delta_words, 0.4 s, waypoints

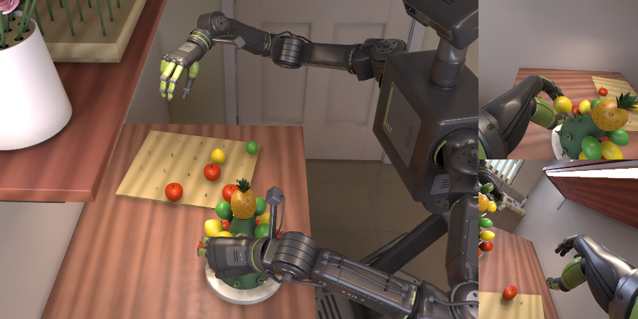R -169 720 1063, -30 82 -49, -42 -57 -71, 58, tips 15 10 124, 23 83 126, 6 83 126, -10 41 66, -22 39 59. L -44 800 652, -10 71 69, 99 0 14, 31, tips 15 -22 124, 25 -68 126, 6 -67 125, -10 -43 56, -22 -42 51. Base. Camera 1015, -1 66 75, 100 2 0

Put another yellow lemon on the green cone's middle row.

R right 0 tipaway 0 open 1t500500500i500500500m500501500r500500499l500500500 L right 52 down 40 near 28 tipaway 1 ccw 1 close 15t502482496i498511497m500507498r500500500l501501500 B500500500
